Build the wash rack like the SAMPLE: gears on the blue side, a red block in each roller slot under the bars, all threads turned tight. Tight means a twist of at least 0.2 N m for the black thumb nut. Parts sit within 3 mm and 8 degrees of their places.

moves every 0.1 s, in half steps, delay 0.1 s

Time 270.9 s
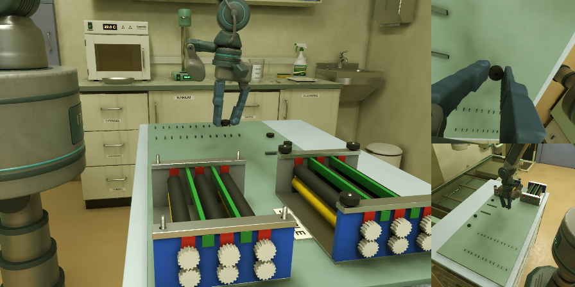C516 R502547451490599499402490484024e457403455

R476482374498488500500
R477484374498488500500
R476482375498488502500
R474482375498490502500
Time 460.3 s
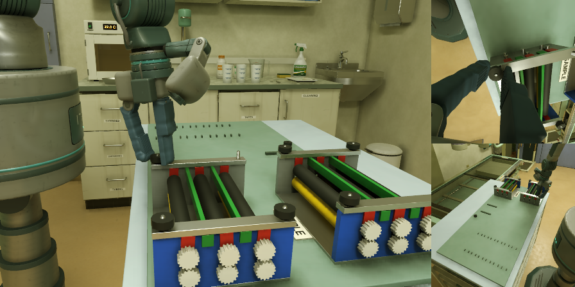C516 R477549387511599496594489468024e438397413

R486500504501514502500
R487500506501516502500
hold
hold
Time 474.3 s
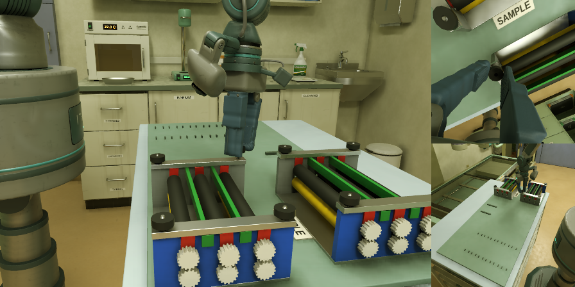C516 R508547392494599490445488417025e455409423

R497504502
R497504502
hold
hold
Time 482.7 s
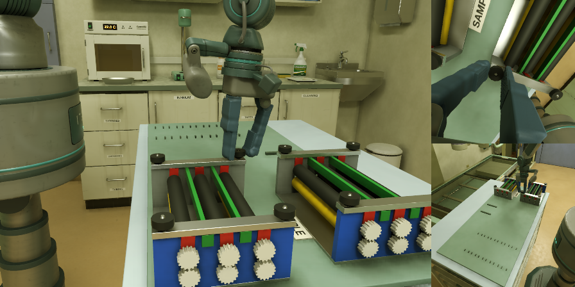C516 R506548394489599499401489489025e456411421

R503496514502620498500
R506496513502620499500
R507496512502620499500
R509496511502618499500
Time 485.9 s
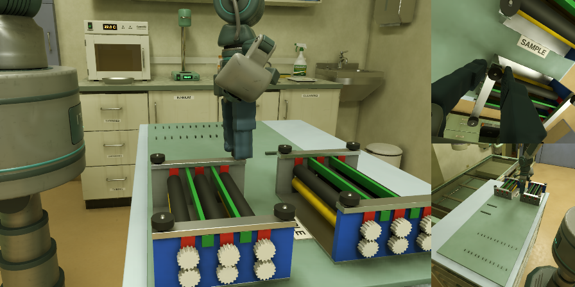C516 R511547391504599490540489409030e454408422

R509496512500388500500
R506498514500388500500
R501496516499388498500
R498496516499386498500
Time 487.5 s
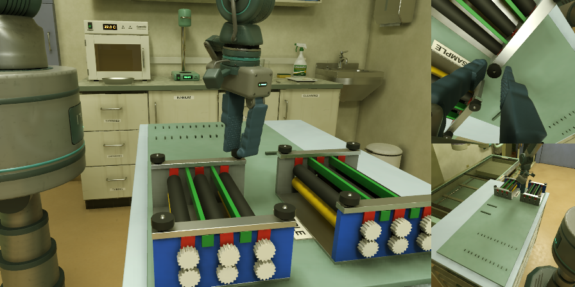C516 R507547398494599508437490577030e454410419

R491496487499384499500
R495500487498384501500
R500504485498384501500
R503506488498384500500
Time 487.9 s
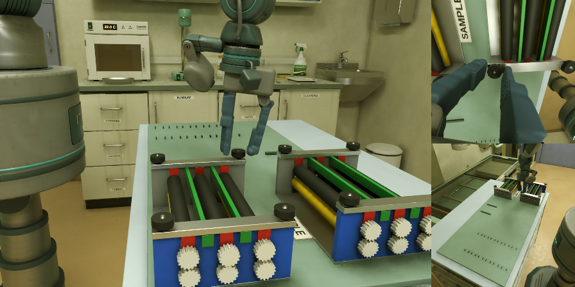C516 R505547395490599501401490502030e455410421

R506504489498384500500
R507502492498396499500
R508498495498416499470
R504498498499448499500
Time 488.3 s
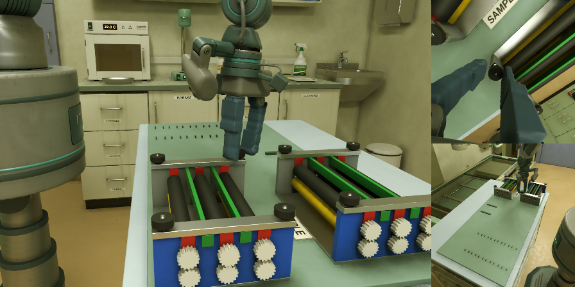C516 R507548392493599493431490428030e456410421

hold
hold
R499496503500500500500
hold
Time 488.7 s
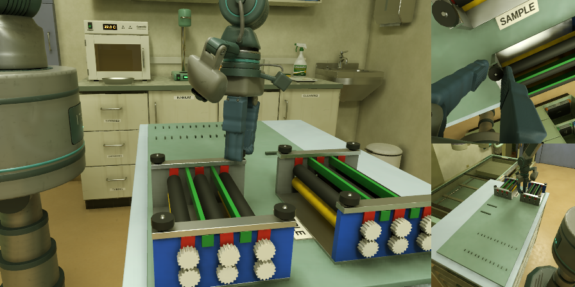C516 R508549392495599491450490414025e455410422

hold
hold
R495496503500532500500
R493496507500566500500
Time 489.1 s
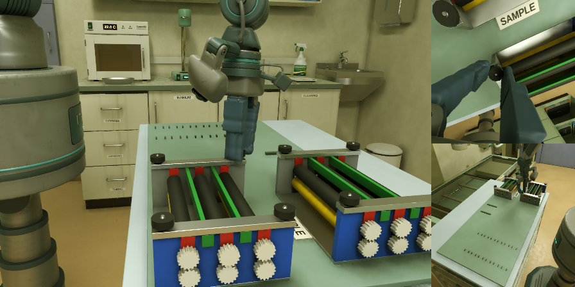C516 R508549392495599491450490414025e456410422

R492496509502592499500
R492496512501608499500
R493496515501616498500
R496496516501618498500
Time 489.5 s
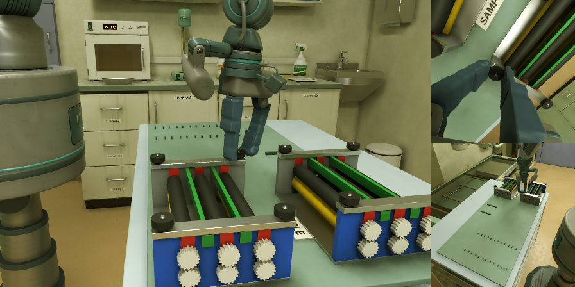C516 R506549393491599496409490459025e456411421

R500496516502618500500
R503496516502616500500
R504496513502616499500
R507496512502616499500
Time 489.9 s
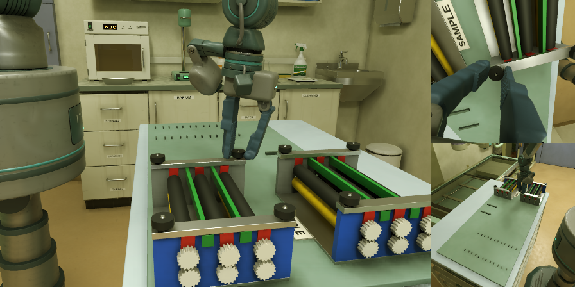C516 R506549396491599504410490543024e456412420

R509496511502616499500
R511496508501616498500
R511496505503616499500
R512496502502618500500
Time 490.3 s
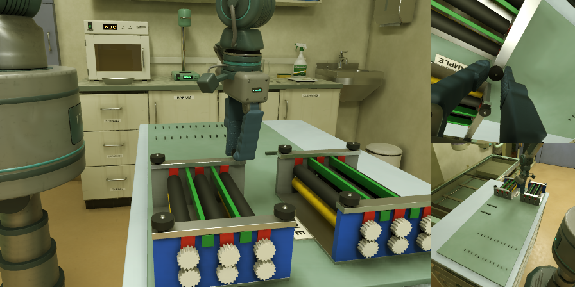C516 R509549398498600510475490596024e455411419

R512496500502618500500
R512496497502616500500
R509496496501616497500
R507496492500616497500
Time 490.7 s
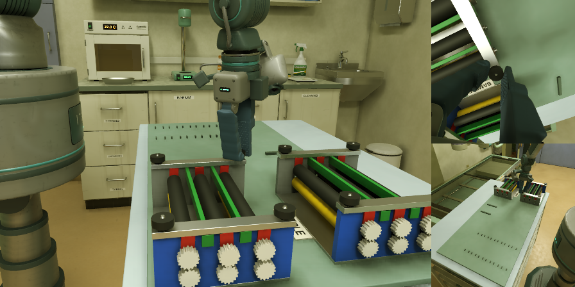C516 R512549397505599508557490581025e454410419

R505496491501616498500
R503496490503616499500
R499496489500614498500
R496496490500612500500
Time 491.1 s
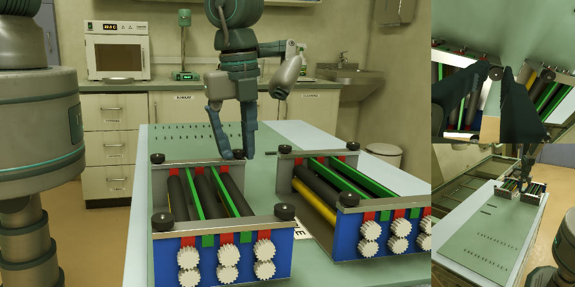C516 R513549394510599500599490499025e453408420

R494496491500612500500
R493496492500612500500
R491496494500612500500
R489496495501614499500
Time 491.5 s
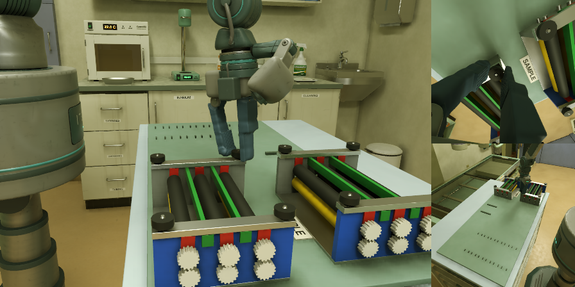C516 R512549392508599493574490433025e454408421

R488496497501604498500
R489496500500586500510
R494496501500552500505
R496496502500520500500
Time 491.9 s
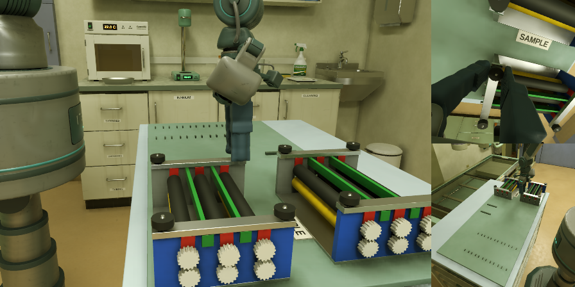C516 R510549391501599489503489401032e455409422

R496498502
hold
hold
hold
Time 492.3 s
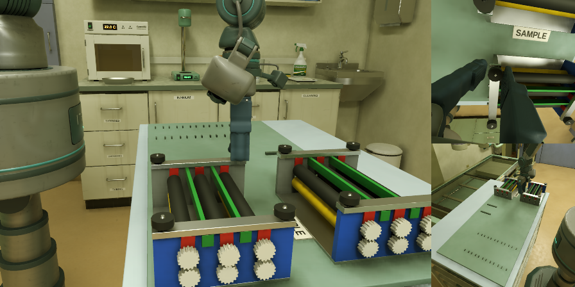C516 R510549391500599489499489401030e455409422

R500494502500468500500
R504490502500434500500
R508488502500408500500
R512488504498392500500
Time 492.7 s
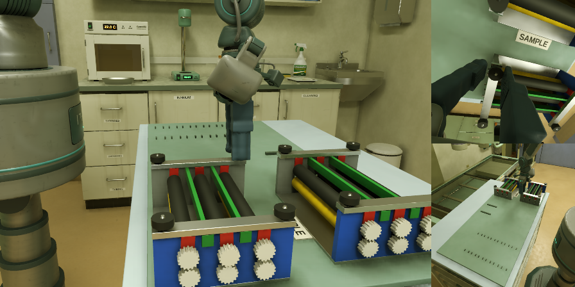C516 R510548391502599490522490403030e454408422

R512492509498386499500
R509494512498388499500
R505496515500388500500
R501498516500388500500
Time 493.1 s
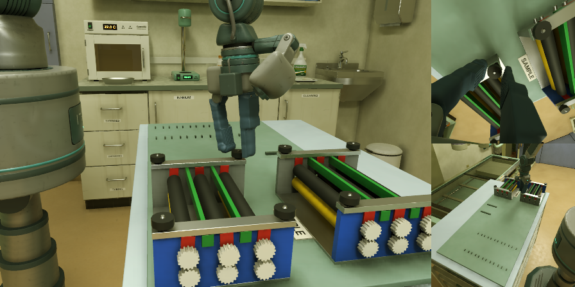C516 R513547393509599495590489458030e453407421

R499498518500386500500
R495496517500384500500
R492496516500384500500
R490498514500384500500
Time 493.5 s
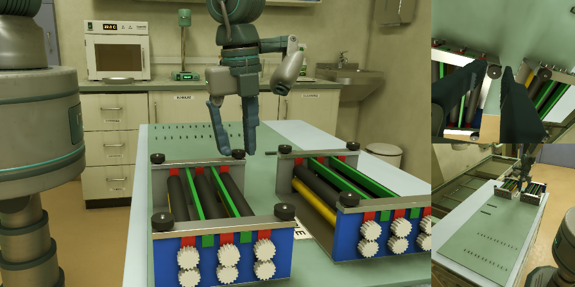C516 R513547396510599503595490530030e453408420

R488498512498382499500
R484496510498382499500
R481496508500384500500
R482498504500384500500
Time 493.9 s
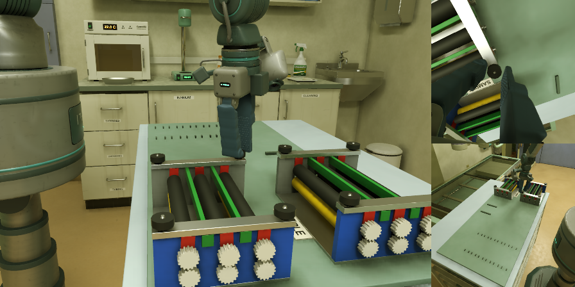C516 R511547399503600509529490595030e453409419

R484498500500382500500
R482498497500382500500
R481498492500384502500
R484498491497384501500
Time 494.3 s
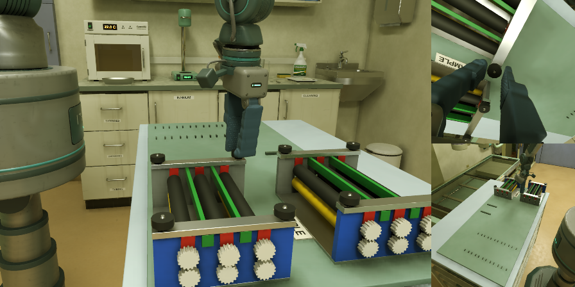C516 R508547398496599509455490589030e454410419

R490496490497384500500
R492496488499384501500
R496500484500384500500
R499504484500384500500
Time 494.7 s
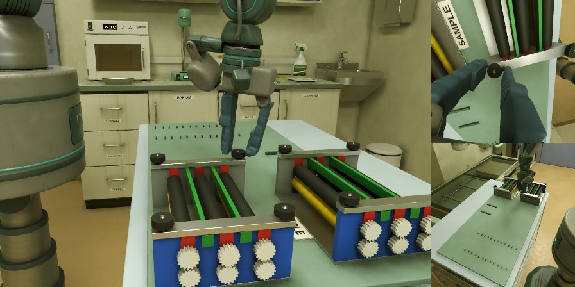C516 R506547396490599502403490524030e455410420

R503504486498384500500
R505504491498384500500
R507502494498396499500
R506498494498416499470
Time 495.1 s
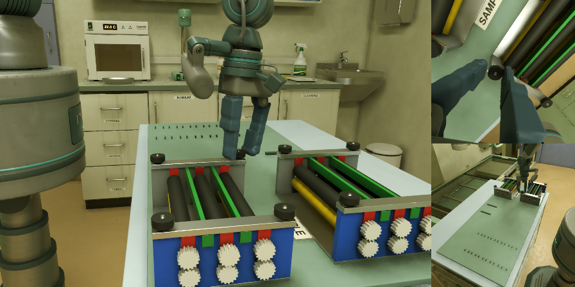C516 R507548392491599494419490442030e456410421

R504498498499448499500
hold
hold
R498498501
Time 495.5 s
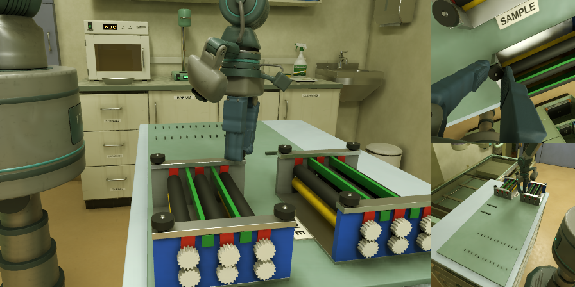C516 R508549392495599491450490414025e456410422

R498498501500500500500
hold
hold
R495498503500532500500
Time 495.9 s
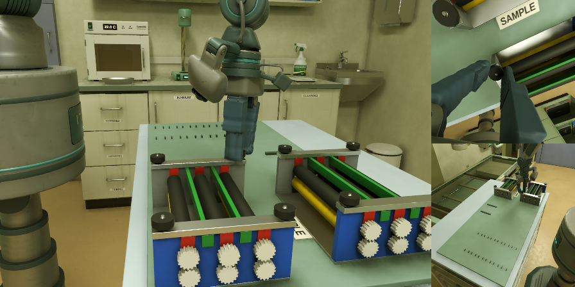C516 R508549392495599491450489414024e456410422

R492498506500566500500
R492498509502592499500
R492498512501608499500
R493498515501616498500
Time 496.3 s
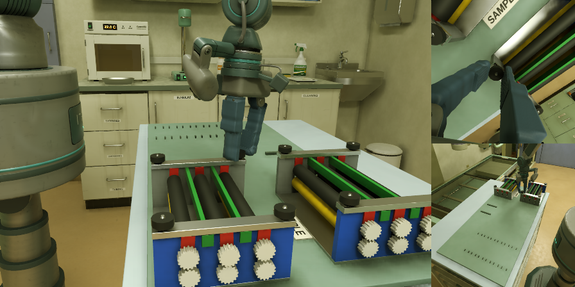C516 R507549393491599495414490450024e456411421

R494498515501616498500
R498498514502616500500
R501498514502616500500
R504498513502616499500
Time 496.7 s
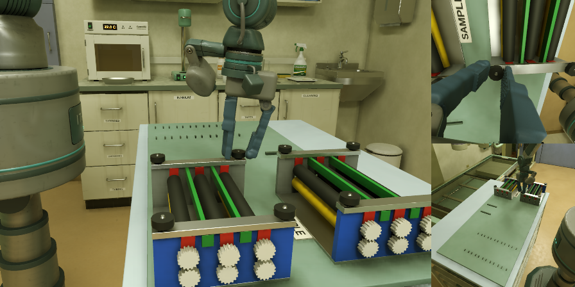C516 R506549395490599502403490523024e456411420

R506498511502618499500
R508498509502618499500
R509498509500616500500
R509498504502616501500
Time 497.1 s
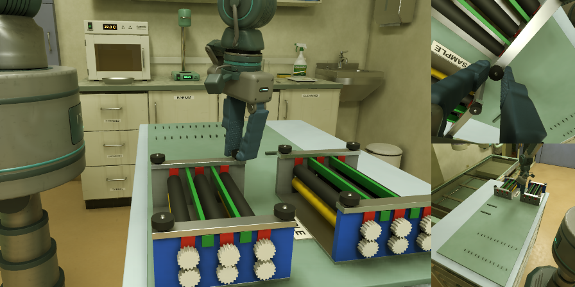C516 R508549398497599509465490593024e455411419

R510498502502616500500
R510498500502616500500
R510498498501616498500
R506498495501618497500
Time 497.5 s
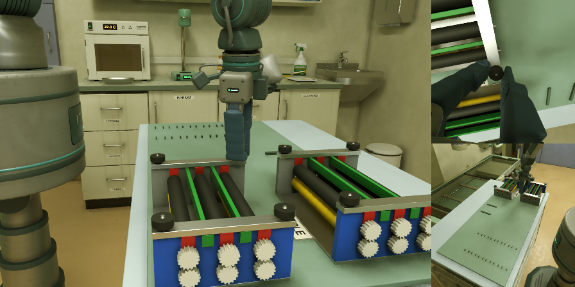C516 R511549397504600509538490592024e454410418

R505498493502618499500
R502498491503616500500
R500498491501616498500
R499498489500614498500
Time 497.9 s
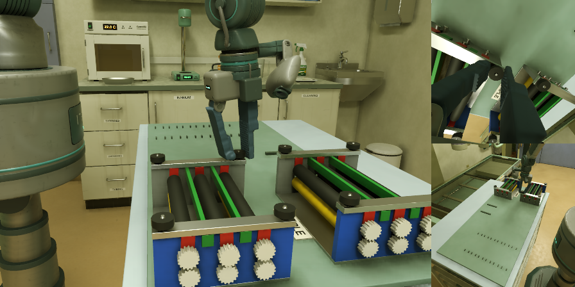C516 R513549395510599502597490520024e453408420

R496498490500612498500
R494498491502612498500
R491498493502612499500
R488498493500612500500
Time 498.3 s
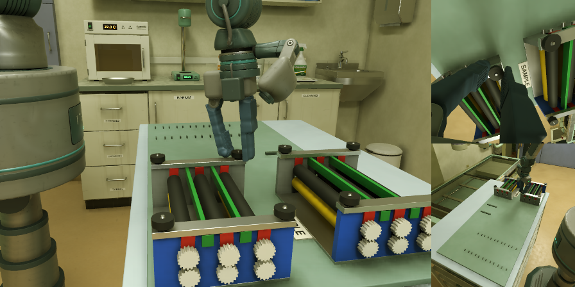C516 R512549393509599495586490450024e454408421

R487498496500614500500
R488498497500602500500
R489498500500584500510
R492498501500552500506
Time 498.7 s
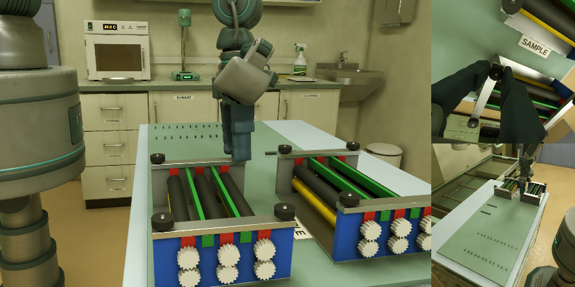C516 R510549391503599490523490403024e455409422

R496498502500522500500
hold
hold
hold
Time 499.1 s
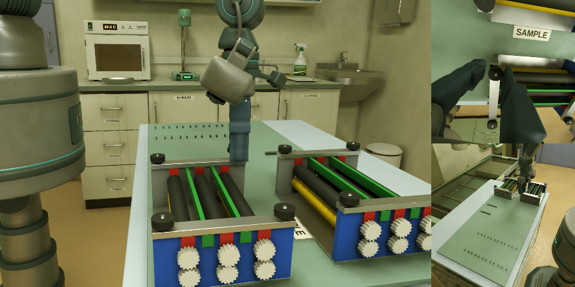C516 R509549391500599489499489401030e455409422

hold
hold
hold
R502494502500470500500
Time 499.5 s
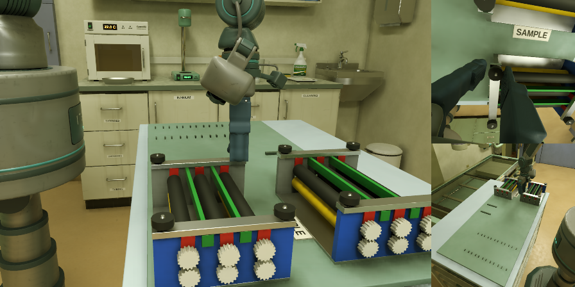C516 R509549391500599489499489401030e455409422

R506490500500438500500
R510488502500412500500
R512488504498398500500
R510492508498392499500
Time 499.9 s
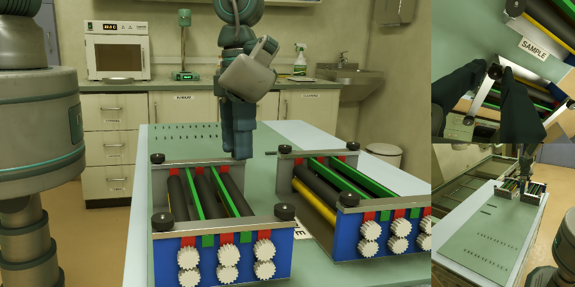C516 R511548391505599491546490412030e454408422

R509494512500390500500
R505496515500390500500
R502498516500390500500
R499498516499390498500
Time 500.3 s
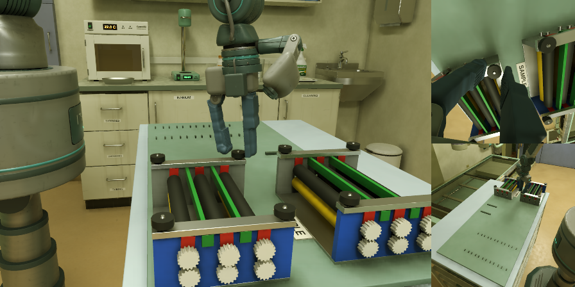C516 R513547393510599497595490472030e453408421

R498496517500388498500
R495496516500388500500
R491498515500390500500
R487498512500390500500
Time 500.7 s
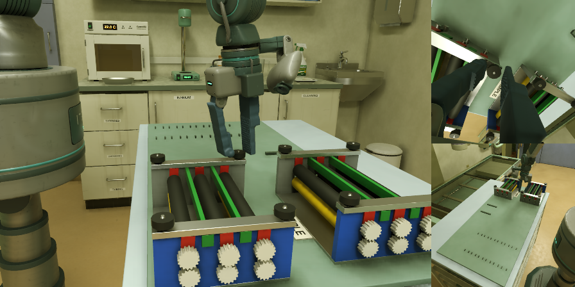C516 R513547397509599505585490551030e453408420

R483496511500390500500
R483496509500390500500
R484498506500390500500
R484498502498390501500
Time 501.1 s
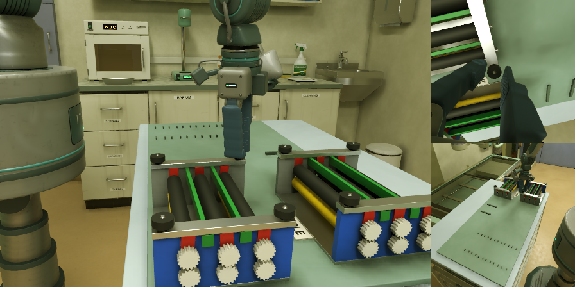C516 R510547398502599510522489597030e453409419

R482498499498390500500
R482498497500392500500
R485498494500392500500
R486496491498390499500
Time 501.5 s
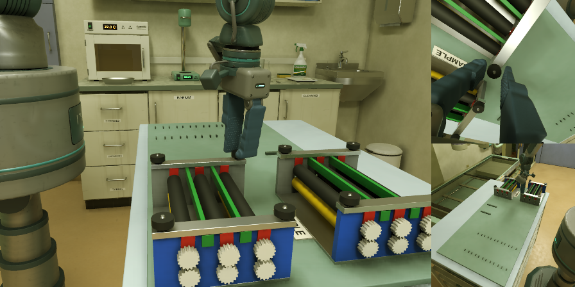C516 R507547398494599508436489576030e455410419

R490496490497390500500
R492500488499392501500
R497504486498392501500
R499506485498390501500
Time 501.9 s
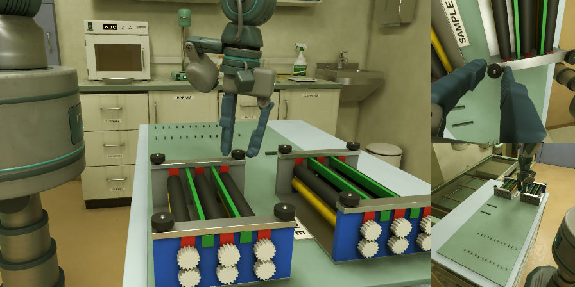C516 R506548395490599502402490516030e455410420

R501504488498392500500
R503502490500406500500
R504498493500426500470
R502498496498458499500
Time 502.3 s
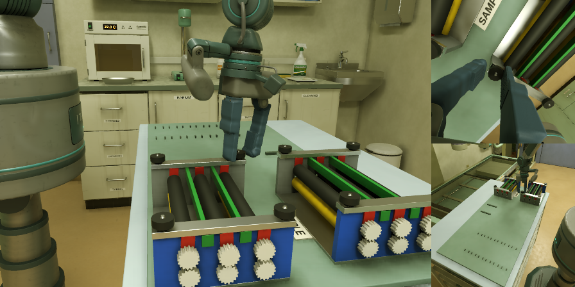C516 R507549392491599494420490441030e456411421

R500496500498486499500
hold
hold
hold
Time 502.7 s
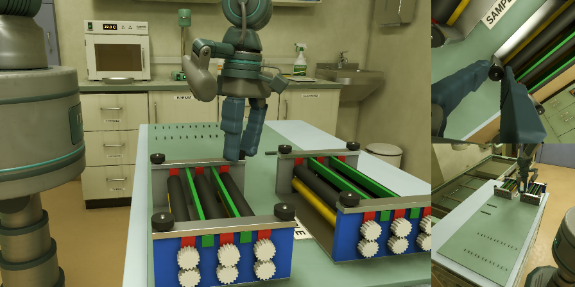C516 R507549392492599493424489436025e456411421

hold
hold
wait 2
R495494504500530500500
R494494508500562500500
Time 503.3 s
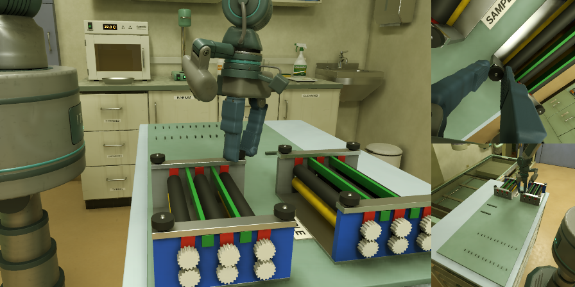C516 R507549392492599493423489436025e456411421

R494494510501588498500
R494494513501604498500
R497494514502610500500
R499494514502610500500
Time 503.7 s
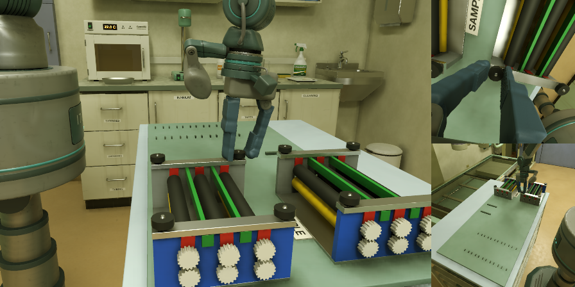C516 R506549394490599499401490491025e456411421

R502494514500612500500
R505494513500612500500
R507494510502612499500
R509494508501612499500
